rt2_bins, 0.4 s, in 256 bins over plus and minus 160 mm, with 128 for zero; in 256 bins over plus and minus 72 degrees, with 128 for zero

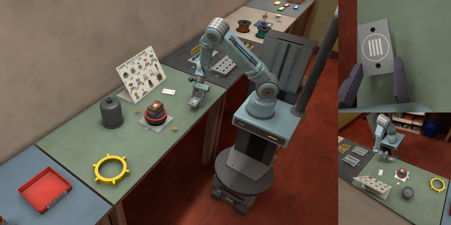R 194 -371 62, 67 9 -73, 13 -99 0, 49. Camera 1303 264 1040, -61 -45 -66, -60 80 0

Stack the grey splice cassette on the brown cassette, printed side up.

0 186 130 166 128 128 124 111
